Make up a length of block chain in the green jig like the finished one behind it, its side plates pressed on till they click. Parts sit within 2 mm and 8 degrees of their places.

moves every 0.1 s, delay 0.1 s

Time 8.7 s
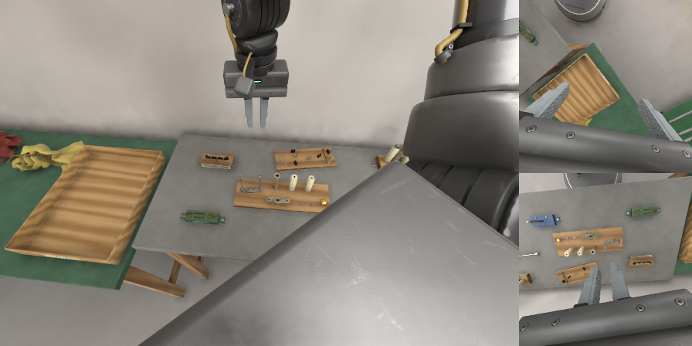C555 R501583340500600500400500499016e559489344 L358567270500600500418500443110e371492210 E465555

R522541529501520500500e516538523
R522540529501520500500e518541521
R522540528500519500500e519540518
R522540528500519500500e518536514
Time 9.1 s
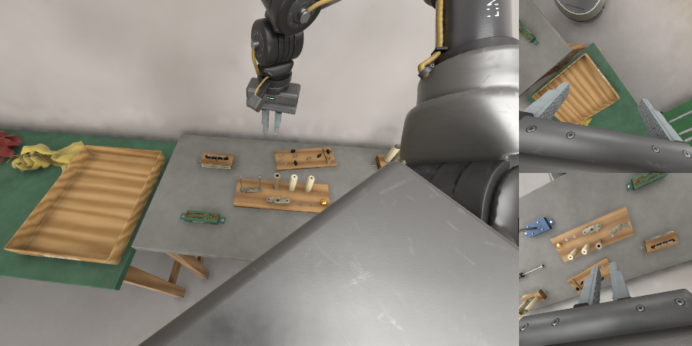C555 R510600352500600500404500528016e566505355 L358567270500600500418500443110e371492209 E465555

R522541529501520500500e516534511
R522541529501520500500e518539510
R522541529500520500500e517539508
R521541528500520500500e515535506
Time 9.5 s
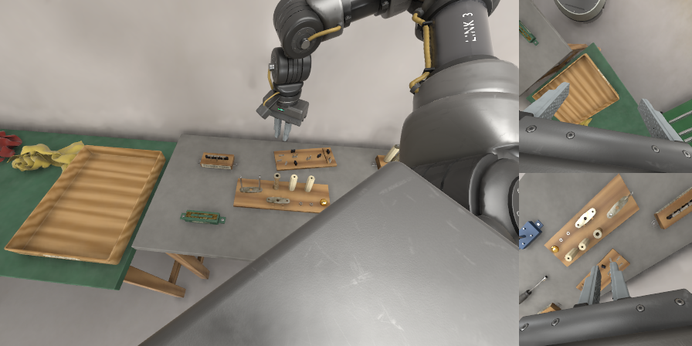C555 R519617364500600500415500553016e573521360 L358567270500600500418500443110e371492209 E465555

R521542527501520500500e513537505
R521543527501520500500e511537504
R520543527501520500500
R519543527501520500500e509533501
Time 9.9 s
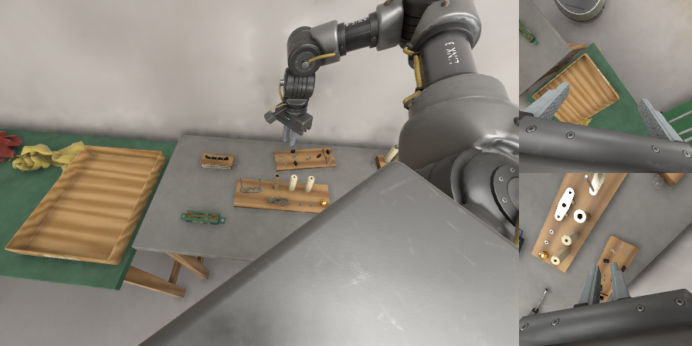C555 R528635375501600499434501575016e579536362 L358568270500600500418500443110e371492209 E465555

R518543525501520500500
R517542524500520501500
R515537521501520501500
R513533517501519500500
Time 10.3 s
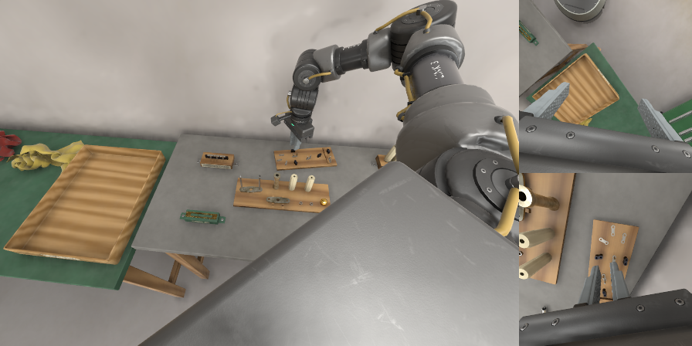C555 R535652386500600499458501591016e581548363 L358567270500600500418500443110e371492209 E465555

R508527511501517500500
R505521507500514500500
R502513504500509500500
R501508501501505500500
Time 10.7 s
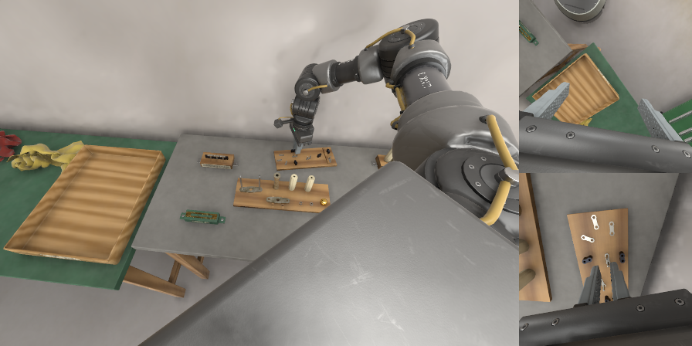C555 R539663390501600499479501598016e579555363 L358567270500600500418500443110e371492209 E465555

hold
R500501500500501500500
hold
hold
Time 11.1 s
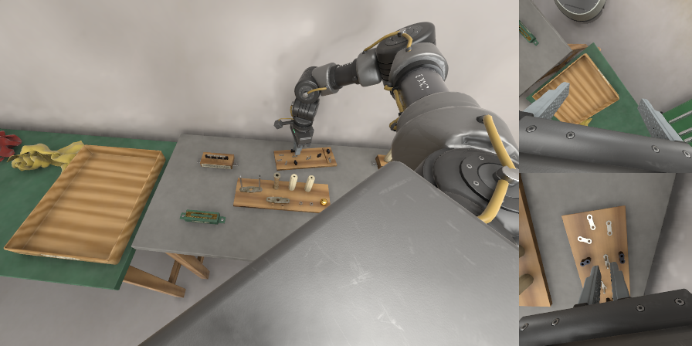C555 R539664390500600500482500598016e579557363 L358567270500600500418500443110e371492210 E465555

hold
R500505500
R499509501
R500509501
R500507501
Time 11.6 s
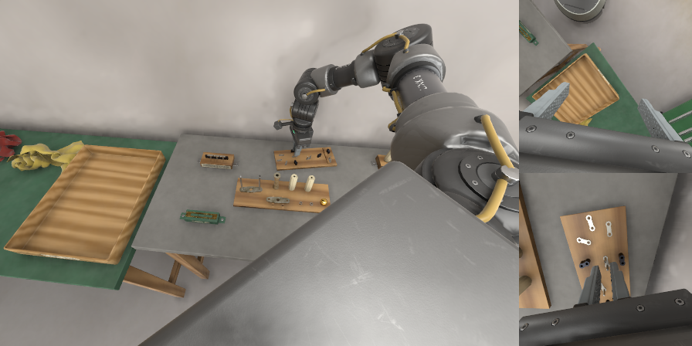C555 R538666391501600500482500598016e578558363 L358567270500600500418500443110e371492210 E465555

R500507500500500501500
R500507500
R500505500
R500504499
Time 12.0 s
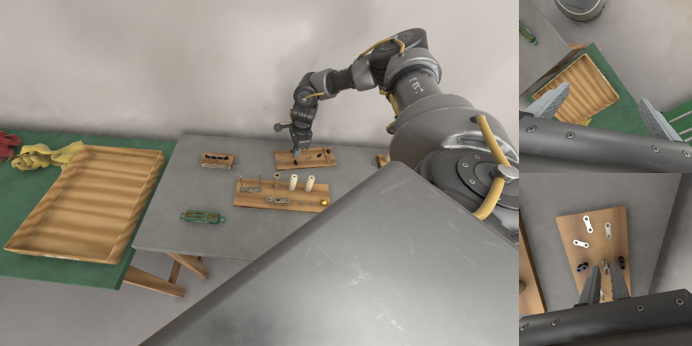C555 R538669391500600500482500598016e577560363 L358567270500600500418500443110e371492209 E465555

R500503499
hold
R500501500
R500500500500500500484
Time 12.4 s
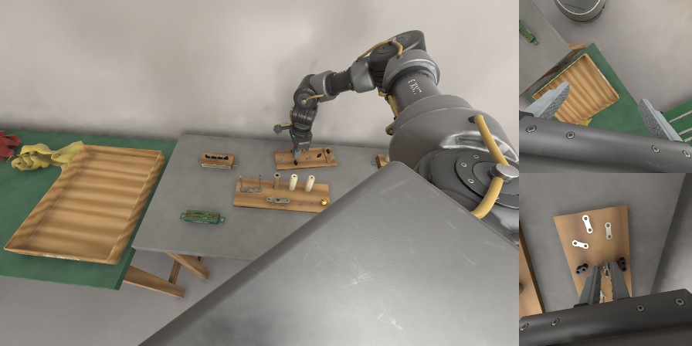C555 R539670391500600500482500598016e577561363 L358567270500600500418500443110e371492209 E465555

hold
hold
hold
hold
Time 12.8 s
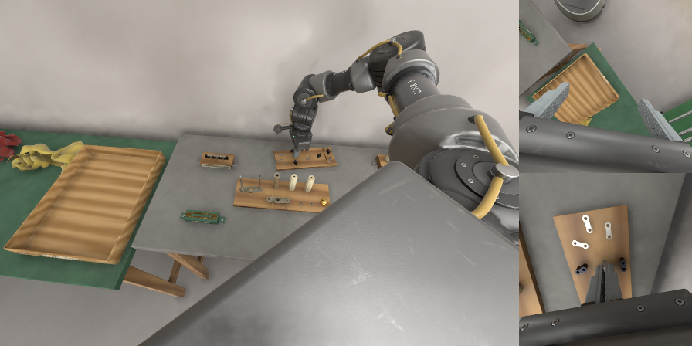C555 R538670391500600500482500598003e577561363 L358567270500600500418500443110e371492210 E465555

hold
R500495500
R500489500
R499486499500502500500
R498486498500506500500
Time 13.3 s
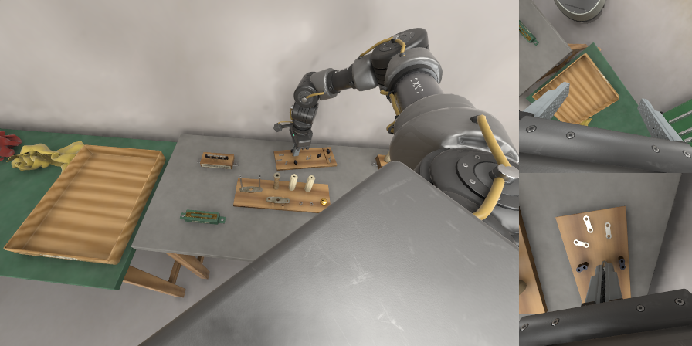C555 R538667391500600500482500598003e578559363 L358567270500600500418500443110e371492209 E465555

R494485496500511500500
R491484493500515499500
R486484490500517499500
R483484488500519500500
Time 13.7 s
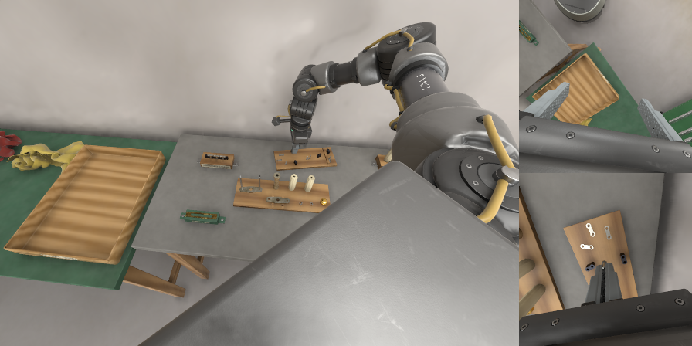C555 R536661389500600500499500600003e579557363 L358567270500600500418500443110e371492209 E465555

R481485487500520500500
R482487486500520500500
R481488485500520500500e490493503
R480488486500520500500e489493503
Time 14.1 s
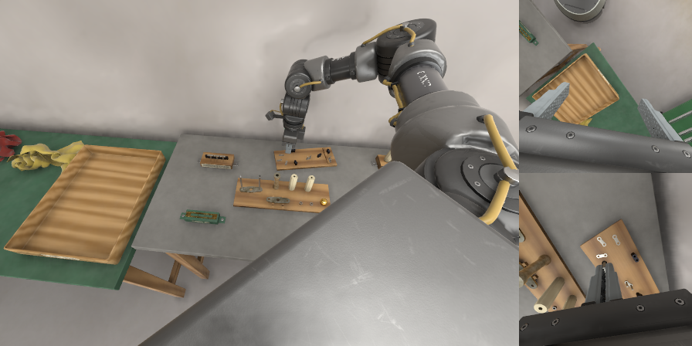C555 R528655383500600500527500596003e577555364 L358567270500600500418500443110e371492210 E465555

R480488486499520500500
R480489485499520500500
R480488485500520500500
R480488485500520500500
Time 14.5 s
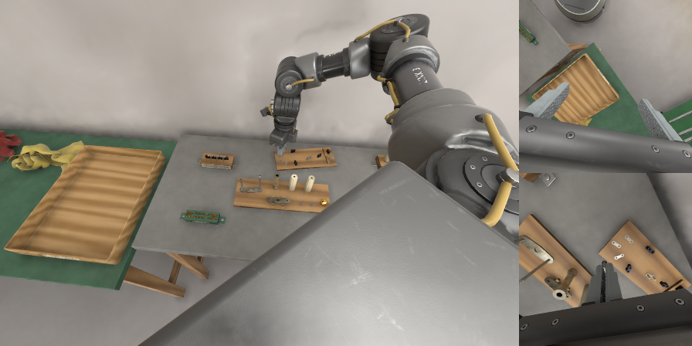C555 R520651377500600500553500585003e573553365 L358567270500600500418500443110e371492209 E465555

R481488486500520500500
R480489486500520500500
R480489485500520500500
R479489485500520500500
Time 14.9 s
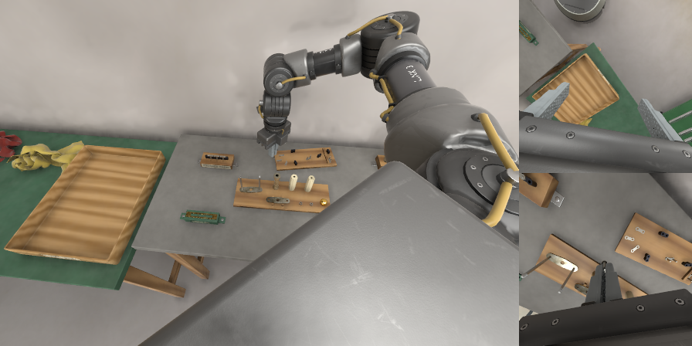C555 R512646371500600500575500566003e567552366 L358567270500600500418500443110e371492210 E465555

R479490485500520500500e480489503
R480491485500520500500e479485503
R480491485500520500500
R479492485499520500500
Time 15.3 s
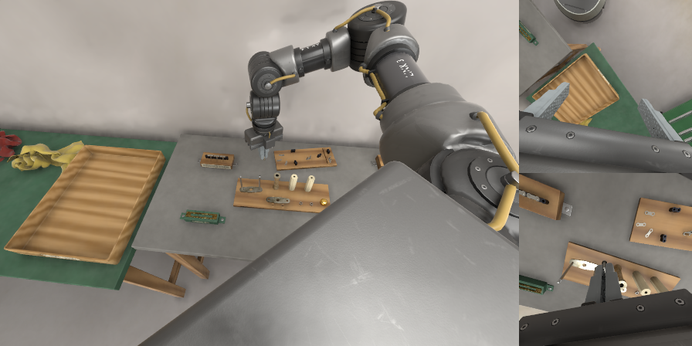C555 R503642365500600501590500543003e560549367 L358567270500600500418500443110e371492209 E465555

R479495484499520500500e476493500
R478496484500520501500e474490499
R478497484500520500500
R478499484500520500500
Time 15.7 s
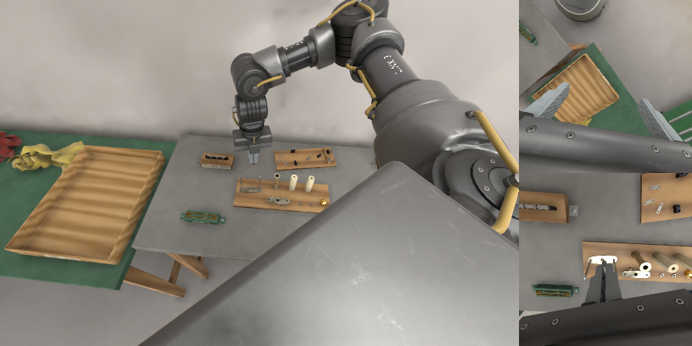C555 R495640359500600500599500516003e550546367 L358568270500600500418500443110e371492209 E465555

R478500484500520500500
R478500484500520500500
R478500484500520500500e474495497
R479501484500520500500e472492495
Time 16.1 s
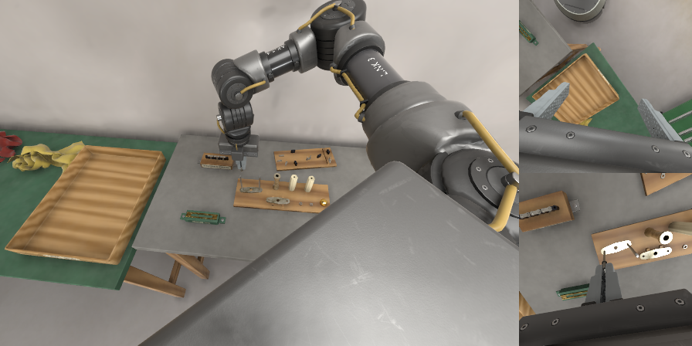C555 R485640352500600500599500487003e540547367 L358568270500600500418500443110e371492209 E465555

R479501484500519500500
R478502484500520500500
R478503484500520500500
R479505485500520501500
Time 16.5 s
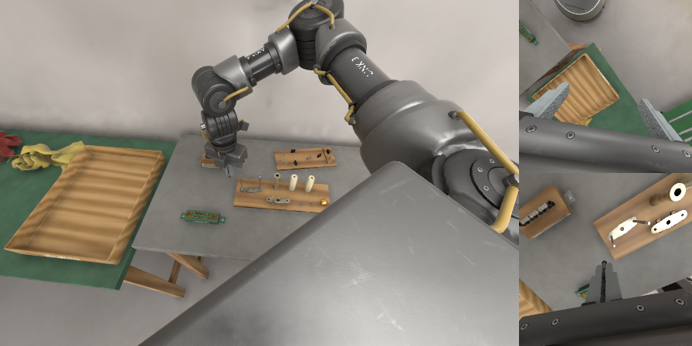C555 R477641346500600500592500460003e529546365 L358567270500600500418500443110e371492210 E465555

R479507485500520501500
R480508484500520500500
R480509485500519500500
R479510485500520500500
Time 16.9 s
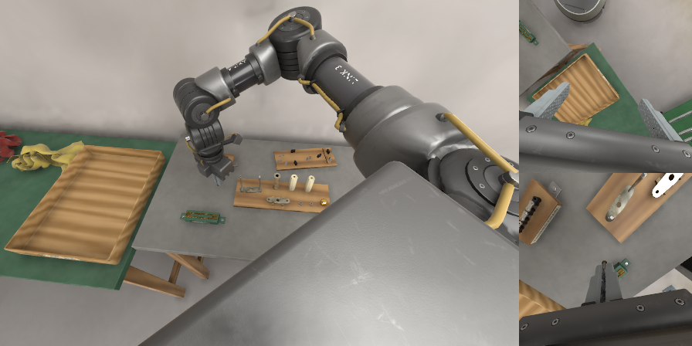C555 R468644340500600500577500436003e520550362 L358567270500600500418500443110e371492209 E465555

R479510485500520500500e475507490
R481510485500520500500e475499489 Le500500500
R481511486500520501500e478501489
R480511486500520501500
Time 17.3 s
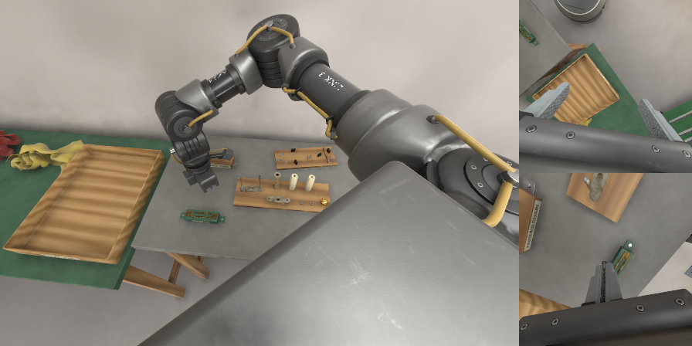C555 R460647333500600500555500417003e510553358 L358567270500600500418500443110e371492209 E465555

R481513486500519500500
R481512486500520500500
R482513487500520500500
R483513487500520500500
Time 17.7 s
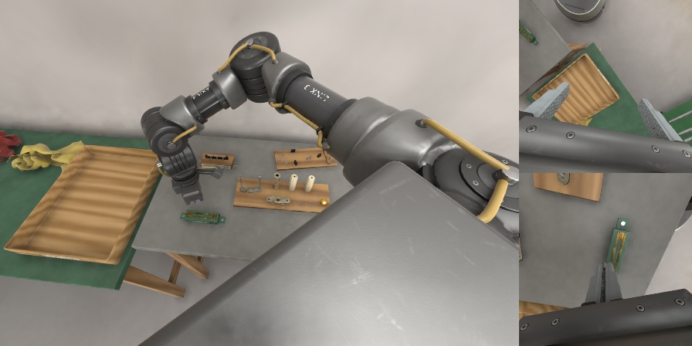C555 R452653328500600500529500404003e501557353 L358567270500600500418500443110e371492210 E465555

R485513489500520500500
R488512491500519500500
R493511494500517500500
R496509497500514501500
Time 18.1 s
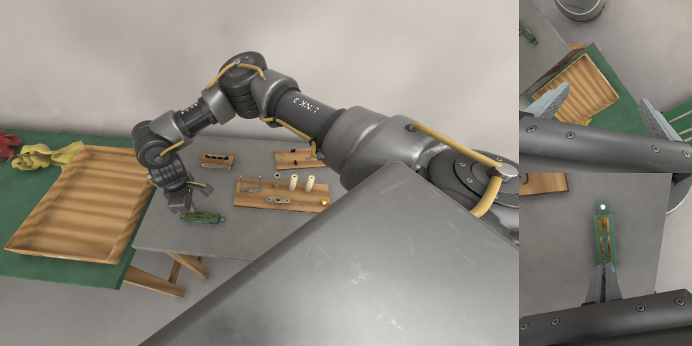C555 R446658324501600500502500400003e495564348 L358567270500600500418500443110e371492210 E465555

R498507499500509501500
R499504500500505500500
R500502500500502500500
hold
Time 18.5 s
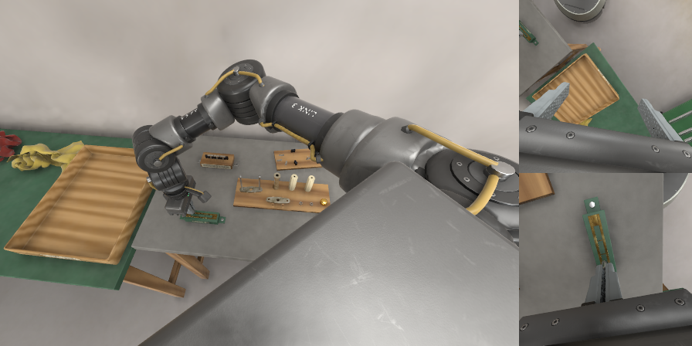C555 R445661323500600500490500400003e495567347 L358567270500600500418500443110e371492209 E465555

hold
hold
R501506501
R501512501
R501513501
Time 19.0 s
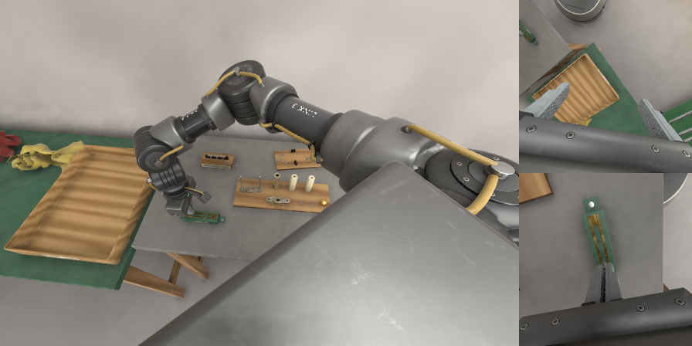C555 R445661323500600500490500400003e495568347 L358567270500600500418500443110e371492210 E465555

R500509501
R500506500
R500504499
R500503500
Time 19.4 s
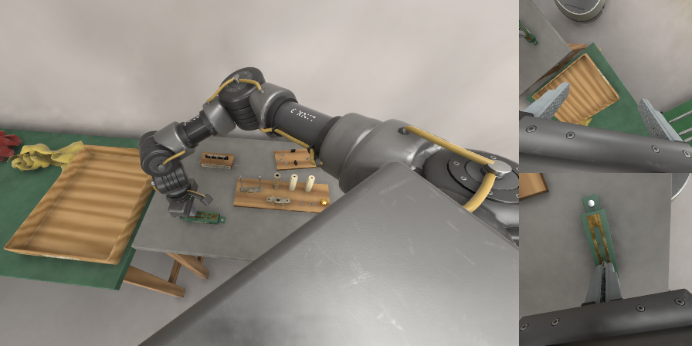C555 R445666324500600500490500400003e495570346 L358567270500600500418500443110e371492209 E465555

R500502500
R500502500
R500502500
hold
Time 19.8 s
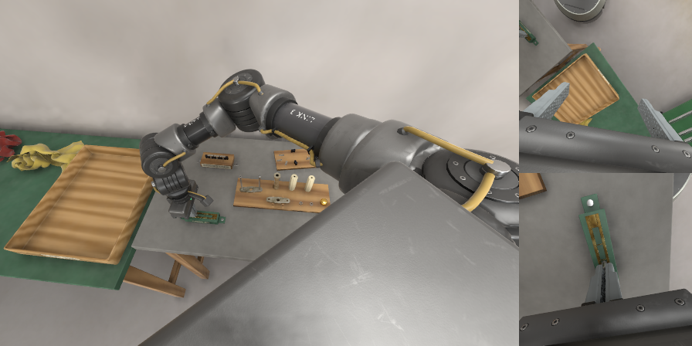C555 R445667323500600500490500400003e495571346 L358567270500600500418500443110e371492210 E465555

hold
R501500500
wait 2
R500500500500500500513
hold
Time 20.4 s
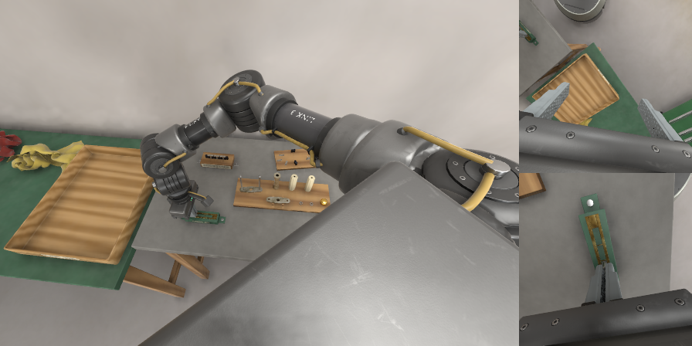C555 R445667323500600500490500400003e495572346 L358567270500600500418500443110e371492210 E465555

hold
hold
R500497500e498494500
R500491500
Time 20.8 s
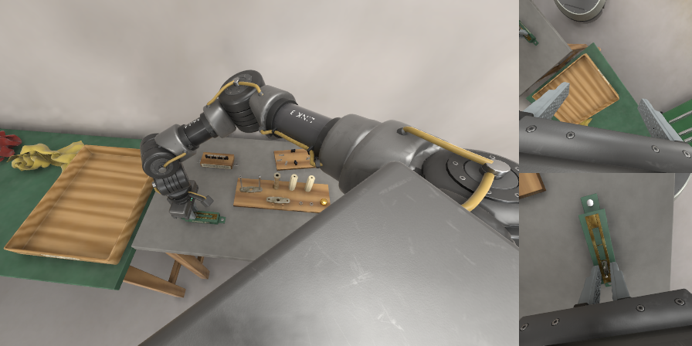C555 R445667323500600500490500400016e495572346 L358567270500600500418500443110e371492210 E465555

R502484501
R506480503500499500500
R513476508500497500500
R522474513500496500500
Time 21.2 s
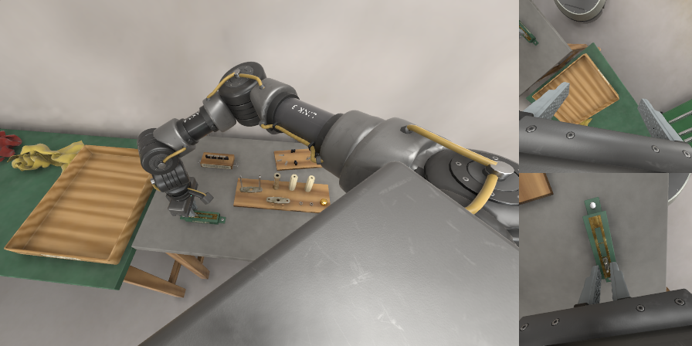C555 R446662324500600500491500400016e496567347 L358567270500600500418500443110e371492210 E465555

R531472519500495500500e525469521
R537472522500495500500e533464523
R541473524500494499500e538469522
R543475525499494499500e544476522
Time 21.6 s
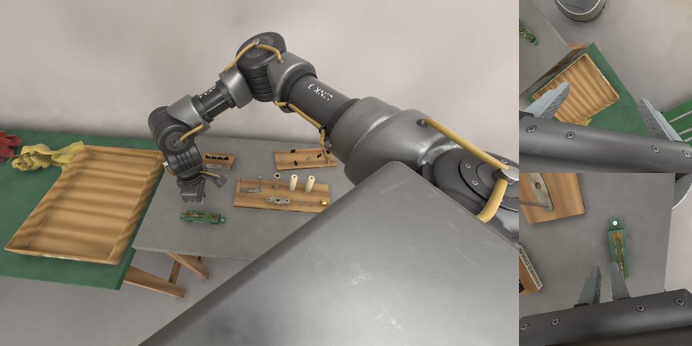C555 R457651331499600501497501400016e506556356 L358567270500600500418500443110e371492209 E465555

R544478527499494500500
R545482527500494500500
R546487527500494499500
R547493528500494499500
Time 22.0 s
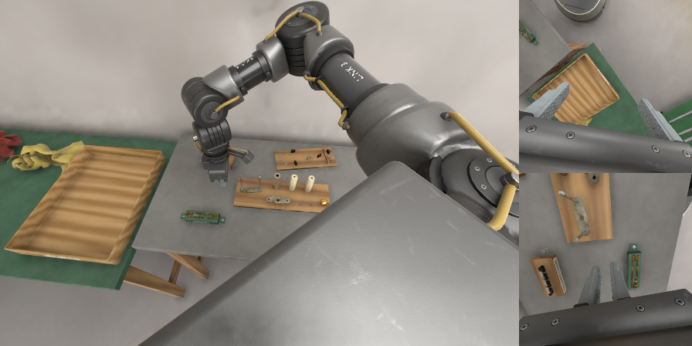C555 R475642342499600500506500400016e526548364 L358567270500600500418500443110e371492210 E465555

R548498528500494500500e552494507
R547499529500494500500
R547500529500494500500
R548502529500494499500
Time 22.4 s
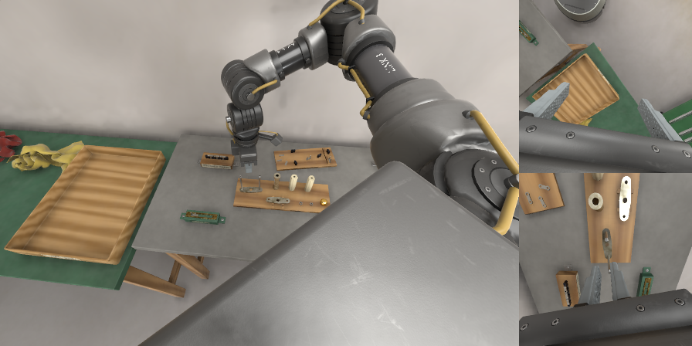C555 R494640353500600500514500401016e547545367 L358567270500600500418500443110e371492210 E465555

R548505528500494500500
R547508528500494500500
R546513528501494500500
R545518527501493500500
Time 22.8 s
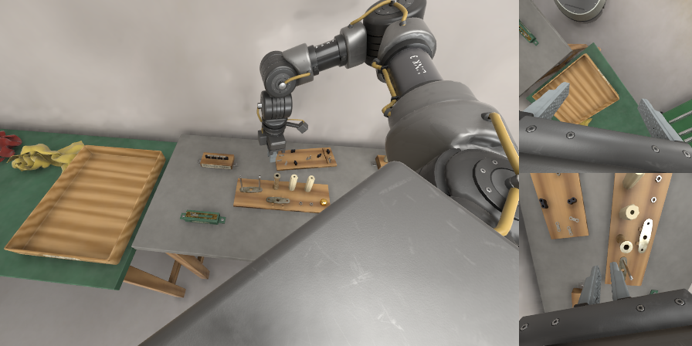C555 R514642365500600500523500403016e569546366 L358567270500600500418500443110e371492209 E465555

R543522526500494500500
R543524525500494499500
R542524526501494499500
R541524525501494500500
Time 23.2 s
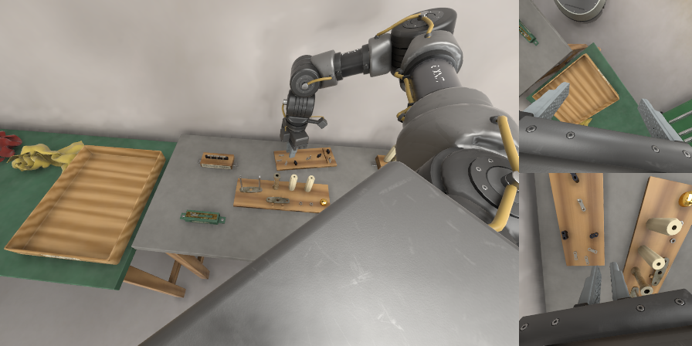C555 R532650376500600500531500405016e583551362 L358567270500600500418500443110e371492209 E465555

R537523523500494500500e517507492
R533522519500494500500e509506496
R525520515501494500500
R517517510501495500500
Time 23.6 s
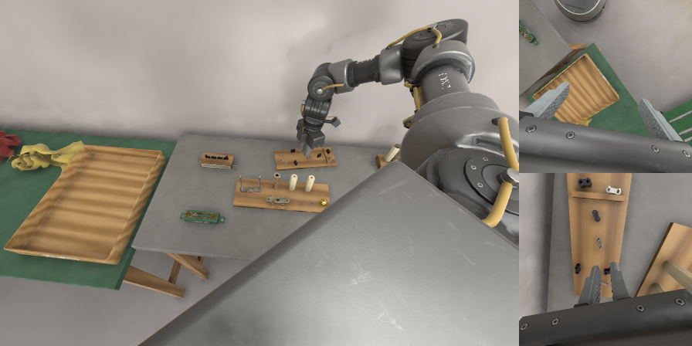C555 R547660385500600499540499408016e589554359 L358567270500600500418500443110e371492209 E465555

R510514506501496500500
R504509503
R501505501500499500500
hold
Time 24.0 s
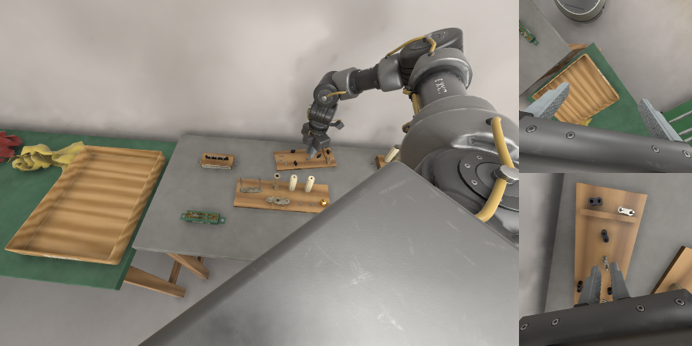C555 R553666388500600500545500411016e590558359 L358568270500600500418500443110e371492209 E465555

hold
hold
R500503499
R500506499
R500508499
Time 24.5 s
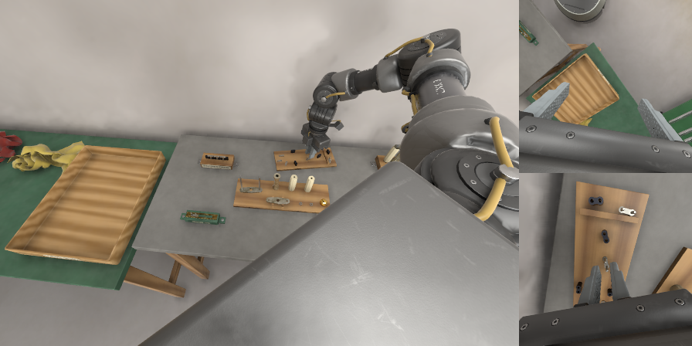C555 R552667388500600500545500411016e590558359 L358568270500600500418500443110e371492210 E465555

R500507500
R500506500
R500504500
R500503500
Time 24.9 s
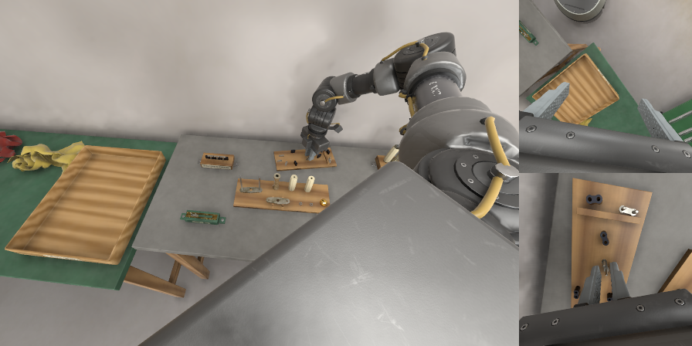C555 R552670388500600500545500411016e589560359 L358568270500600500418500443110e371492209 E465555

hold
hold
R500500500500500500484
hold
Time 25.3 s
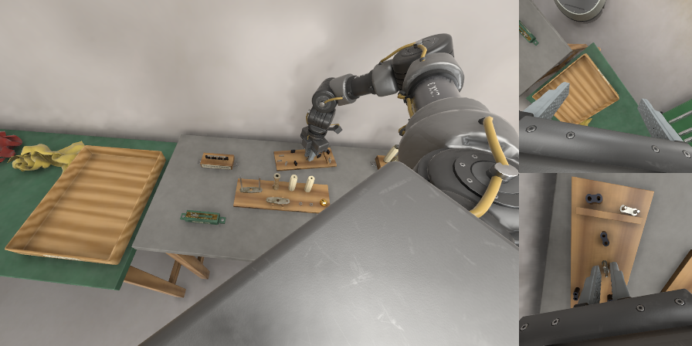C555 R552671388500600500545500411016e588560359 L358568270500600500418500443110e371492209 E465555

hold
hold
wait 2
R500494499
R499488499
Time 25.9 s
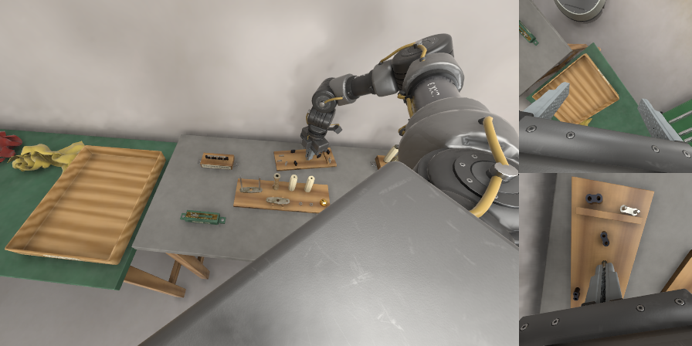C555 R552671388500600500545500411003e588560359 L358568270500600500418500443110e371492209 E465555

R496481497500501500500
R492477494500502500500
R482474488500503500500
R472472482500505500500
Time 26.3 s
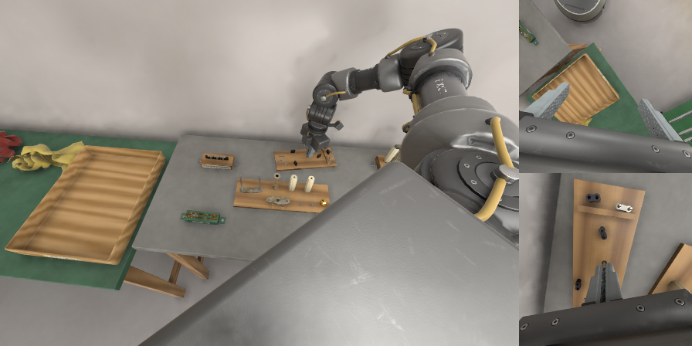C555 R551664387500600500544500410003e591557358 L358568270500600500418500443110e371492209 E465555

R464472477500506500500e487486507
R458472474499506500500
R456473472499506500500
R455474471499507500500
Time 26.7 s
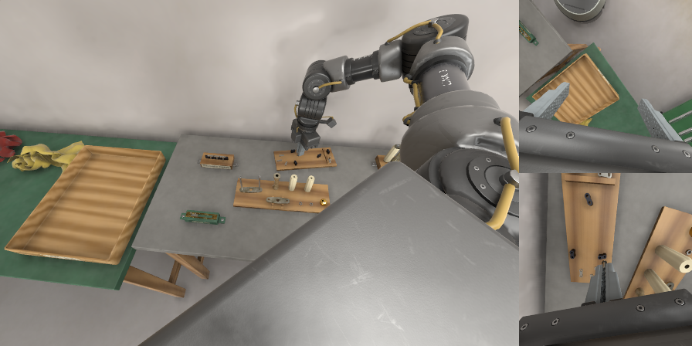C555 R537653378500600501537501407003e587551360 L358567270500600500418500443110e371492210 E465555

R456477470499507500500
R455479470500507500500e461488510
R453484470500507500500
R452490469499507500500
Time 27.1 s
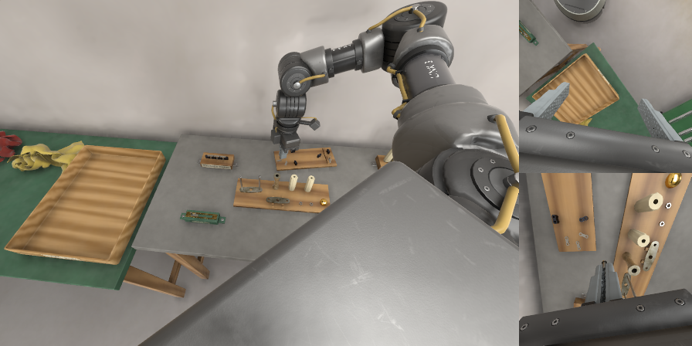C555 R519643366500600501528501404003e574547365 L358567270500600500418500443110e371492209 E465555

R450495468499507500500
R451498469500506500500
R451500468500506500500e443502500
R451501468500507500500e443502497
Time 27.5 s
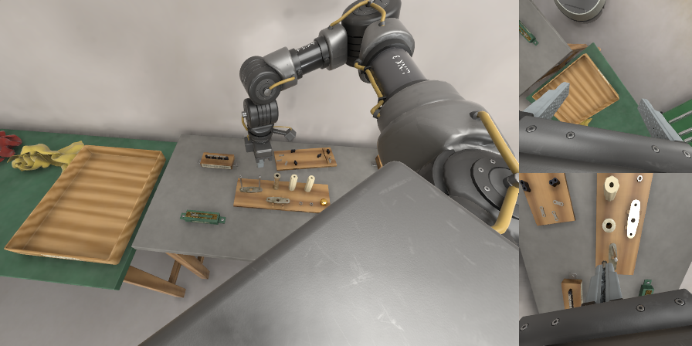C555 R499640354500600500519500402003e553547367 L358567270500600500418500443110e371492210 E465555

R451503468500507500500e442503493
R452506469500507501500e446507490
R454513470500506501500e448513487
R456520471500506500500e449518483
